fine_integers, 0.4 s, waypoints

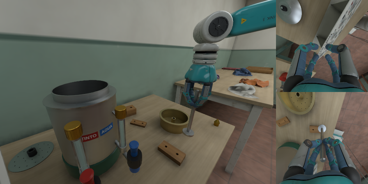R 330 -372 237, 0 0 -100, -89 46 0, 6, tips 0 -9 123, 12 0 123, 0 10 124, -8 0 123. L 354 351 332, 0 -1 -100, -10 -99 1, 30, tips 0 22 123, 22 0 123, 0 -22 123, -22 0 123. Base. Camera 156 -47 394, 80 -48 -35, -51 -86 0
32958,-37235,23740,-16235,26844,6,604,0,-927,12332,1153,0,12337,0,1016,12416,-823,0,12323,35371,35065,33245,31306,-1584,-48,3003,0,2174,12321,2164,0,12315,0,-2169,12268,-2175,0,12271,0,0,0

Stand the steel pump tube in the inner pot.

36098,-30421,32756,-16424,26766,108,0,0,509,11484,-887,0,11097,100,-1180,11068,1024,0,11075,35390,35076,33236,31302,-1583,-57,3039,0,2222,12273,2169,0,12311,0,-2174,12264,-2170,0,12276,2,3,-5
